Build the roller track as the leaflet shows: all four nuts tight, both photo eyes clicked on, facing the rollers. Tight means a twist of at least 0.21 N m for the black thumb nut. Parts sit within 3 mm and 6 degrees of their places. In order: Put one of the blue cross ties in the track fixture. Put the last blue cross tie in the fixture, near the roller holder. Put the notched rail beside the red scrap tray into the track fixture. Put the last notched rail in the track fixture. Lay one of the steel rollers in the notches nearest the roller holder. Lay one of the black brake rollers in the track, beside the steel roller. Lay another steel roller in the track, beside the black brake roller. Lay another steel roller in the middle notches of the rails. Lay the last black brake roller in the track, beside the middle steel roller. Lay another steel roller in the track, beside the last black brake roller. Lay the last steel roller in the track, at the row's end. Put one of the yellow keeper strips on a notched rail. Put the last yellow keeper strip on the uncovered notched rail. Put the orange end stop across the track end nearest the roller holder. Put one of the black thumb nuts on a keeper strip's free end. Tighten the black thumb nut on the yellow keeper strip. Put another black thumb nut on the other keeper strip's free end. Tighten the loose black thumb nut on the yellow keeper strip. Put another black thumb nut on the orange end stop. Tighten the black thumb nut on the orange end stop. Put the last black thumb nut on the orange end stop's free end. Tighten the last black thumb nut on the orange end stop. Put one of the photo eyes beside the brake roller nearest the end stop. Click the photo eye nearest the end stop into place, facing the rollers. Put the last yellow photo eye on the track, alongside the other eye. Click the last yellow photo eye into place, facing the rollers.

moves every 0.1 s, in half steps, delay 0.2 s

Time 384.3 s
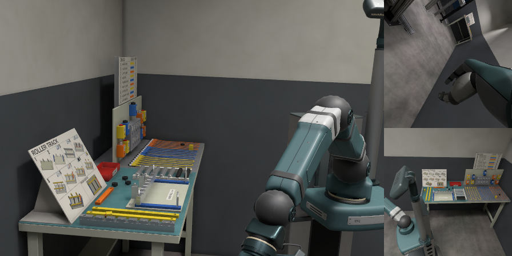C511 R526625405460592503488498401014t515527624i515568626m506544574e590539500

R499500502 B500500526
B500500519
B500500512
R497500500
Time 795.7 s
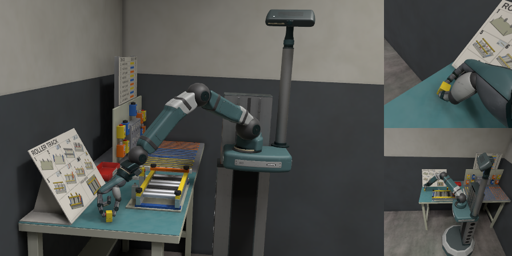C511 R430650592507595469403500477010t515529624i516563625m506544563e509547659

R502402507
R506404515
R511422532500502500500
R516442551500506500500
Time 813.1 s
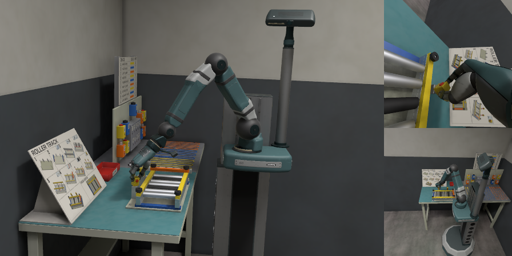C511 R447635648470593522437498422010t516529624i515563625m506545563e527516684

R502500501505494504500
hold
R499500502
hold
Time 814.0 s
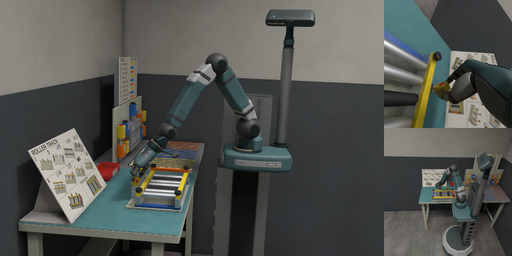C511 R447635648465590524443500418010t516529624i515563625m506545563e528516684

Rt500496500i500504500
Rt500490500i500511500m500500502
Rt499489500i500513500m500499507
Rt499492500i500509500m500498508
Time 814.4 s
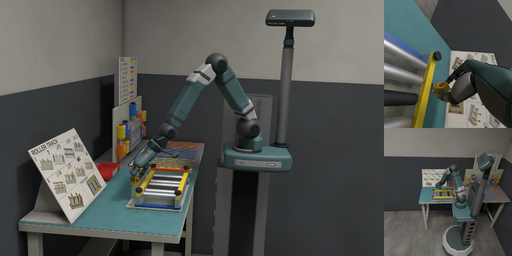C511 R447635648465590524443500418016t516525624i515567625m506545563e528516684

Rt499497500m500499507
Rm500500505
hold
hold
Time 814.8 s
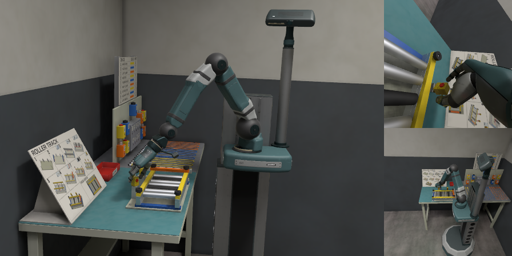C511 R447635648465590524443500418030t515516624i515578625m506543572e528516684

hold
R500500500498502499500
R499500502495506496500
R496500502492514491500
R496500502486522486500
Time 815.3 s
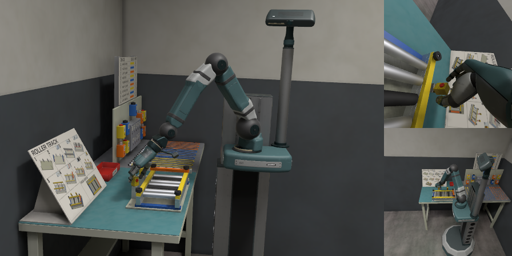C511 R447635648466591524442500419030t515516624i515578625m506543574e528516684

R494498501483528483500m500500501
R495498503483530483500
R495500503483530483500
R495500503481530485500
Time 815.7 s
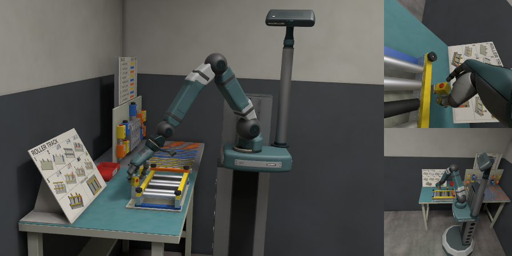C511 R447635648478596519430498429030t515516624i515578625m506543574e527516684

R495500503481532485500
R496498505480532487500
R496500505480532489500
R498500503479532491500
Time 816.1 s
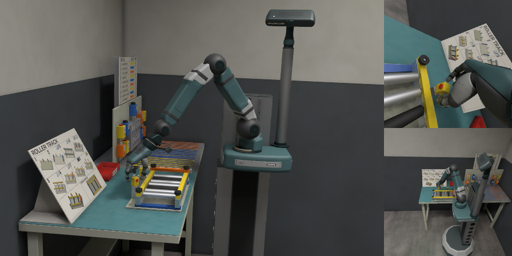C511 R446635648492599510415499447030t515516624i515578625m506543575e526517685

R499500504479532491500
R499500504479532491500
R498500506479532494500
R499500504478532495500
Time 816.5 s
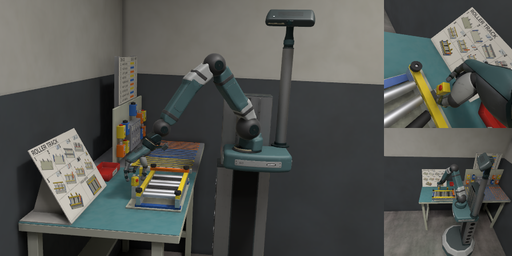C511 R446635648500600496406499467030t515516624i515578625m506543575e526517685

R501500506477530497500
R501500506476530498500
R501502506474530500500
R503502505474530500500
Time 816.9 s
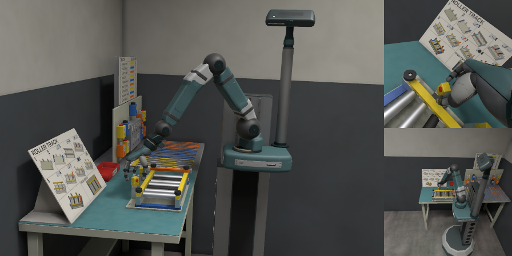C511 R446635649501598479401499489030t515516624i515578625m506543575e526516686

R503502505474528500500
R503502505473528502500
R502502504476524501500
R502502504482518501500
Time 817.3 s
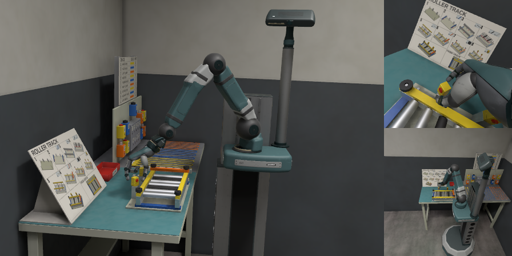C511 R447635649495592462401498510030t515516624i515578625m506543575e526516687

R499500502490510500500
hold
hold
hold
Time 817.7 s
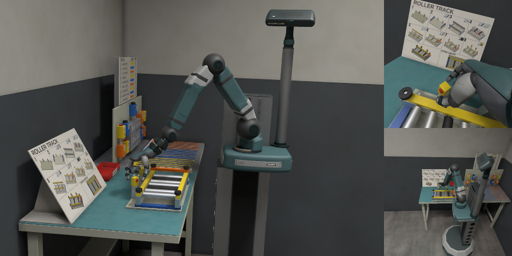C511 R446635649490588453402500521030t515516624i515578625m506543575e525517687

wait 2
Rt500505500i500495500
hold
Rt500505500i500495500
Rt500504500i500495500
Rt500504500i500495500
Rt500504500i500495500
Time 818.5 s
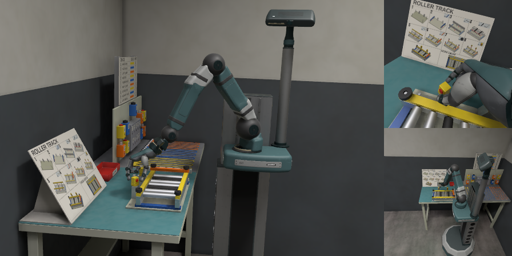C511 R446635649490588453402500521023t515520624i515573625m506543575e525517687

Rt500504500i500495500
Rt500504500i500495500
Rt500505500i500495500
Rt500503499i500496499m500500499
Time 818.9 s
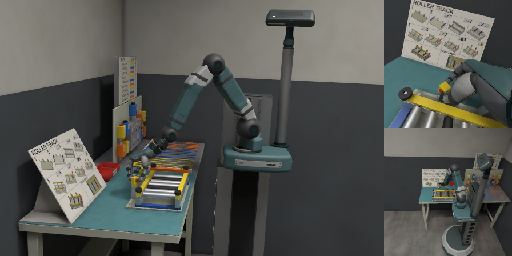C511 R446635649490588453402500521016t515525624i515567625m506543575e525517687

Rt500509497i501491497m500500497
Rt501515496i502485495
Rm500500497
Rt502516496i503486496m500500497
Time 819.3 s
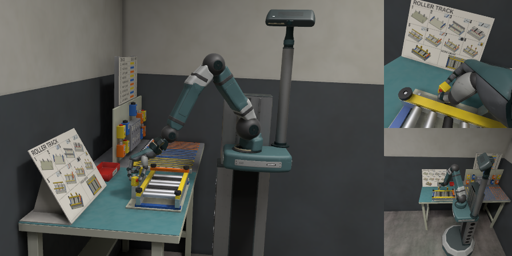C511 R446635649490588453402500521013t515526624i515565625m507543573e525517687

Rm500500497
Ri502486496m500500497
Rm500500497
hold
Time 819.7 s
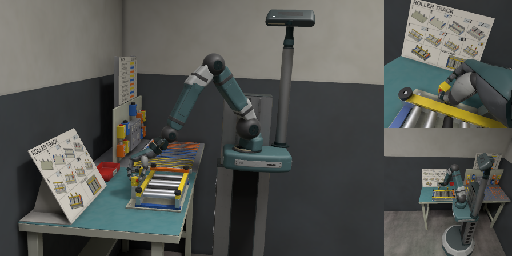C511 R447635649490588453402500521012t515527624i516564625m507544569e525517687

Rm500500497
hold
Rm500500497
hold
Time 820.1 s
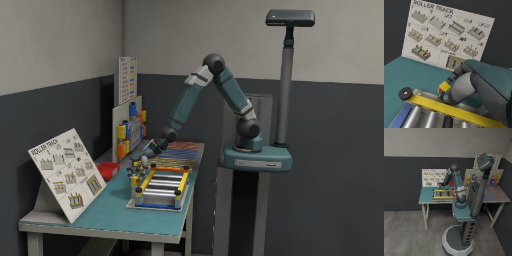C511 R446635649490588453402500521012t515527624i515564625m507544566e525517687

hold
R500500500502498501500m500501499
R500500500504496501500
R498498499510490500500
R500498497514486498500
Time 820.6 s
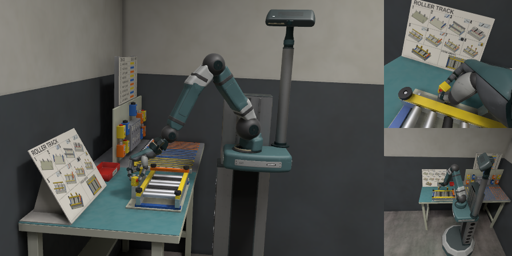C511 R446635649490588454402499520012t515527624i515564625m507544563e525517687

R500498497517484498500
R500496497517484498500
R498496496517484498500
R498496496516482500500
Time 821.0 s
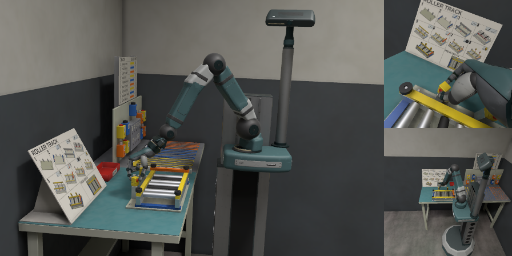C511 R447635649495592462401499511013t515527624i515564625m507545563e525516687

R500498497516482500500
R500498497516482500500
R500498497516482500500
R500498497514482501500
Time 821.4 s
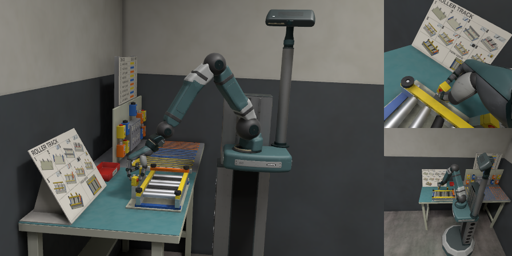C511 R447635649499596472400499498012t515527624i515564625m507545563e526516687

R500498497514482501500
R500498497514482501500
R498498499514482501500
R500498500513482503500
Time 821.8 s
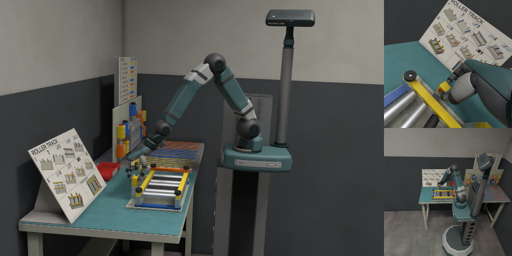C511 R447635648502598482401499485012t516527624i515564625m507545563e526516686

R501500498513482503500
R500500497513482503500t501513497i502488497
R500500497510486503500t500507498i501493498
R500498500507490501500t500506499i501494499
